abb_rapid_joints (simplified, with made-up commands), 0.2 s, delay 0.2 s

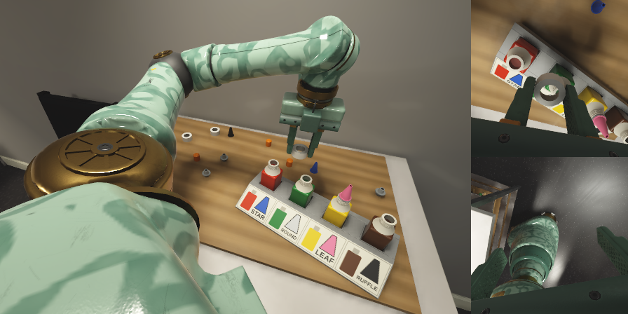R joints 144 70 -114 123 -108 122 -158, 366 -319 267, 0 1 -100, -22 -98 0, 110. L joints 85 71 -65 117 140 -132 142, 414 351 177, -1 1 -100, 75 -66 -1, 34. Torso joints 314. Base. Head 63 42. Camera 113 75 496, 33 66 -67, 89 -45 0
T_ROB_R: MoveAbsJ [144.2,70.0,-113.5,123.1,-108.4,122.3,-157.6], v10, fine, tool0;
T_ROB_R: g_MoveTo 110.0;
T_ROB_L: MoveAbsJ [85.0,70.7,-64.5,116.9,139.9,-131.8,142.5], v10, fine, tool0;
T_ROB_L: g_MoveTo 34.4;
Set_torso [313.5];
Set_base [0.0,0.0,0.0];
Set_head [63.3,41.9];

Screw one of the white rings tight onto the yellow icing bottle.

T_ROB_R: MoveAbsJ [144.1,70.0,-113.6,123.1,-108.4,122.1,-157.6], v10, fine, tool0;
T_ROB_L: MoveAbsJ [97.4,55.5,-77.7,113.7,139.1,-126.3,161.8], v400, fine, tool0;
T_ROB_L: g_MoveTo 25.5;
